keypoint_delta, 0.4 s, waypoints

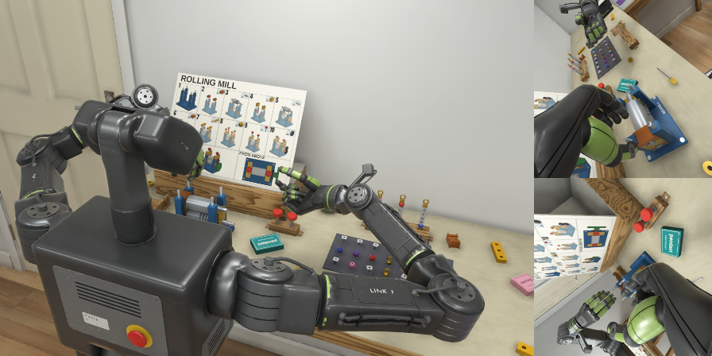R 47 580 987, -84 -32 43, -12 89 44, 28, tips 15 17 124, 15 77 125, 6 44 74, -10 40 66, -22 39 60. L -216 634 1091, 0 100 -1, -93 0 36, 36, tips 15 -21 124, 21 -72 125, 4 -72 126, -12 -73 122, -28 -75 109. Base. Camera 821, 1 51 86, 100 -2 0

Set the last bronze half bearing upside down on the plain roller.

R496499500500496498499504502t500499500i500500500m500500500r500500500l501501499 L496500500505500498497500501t500500500i500499500m500499500r500500500l500500500 B513469501
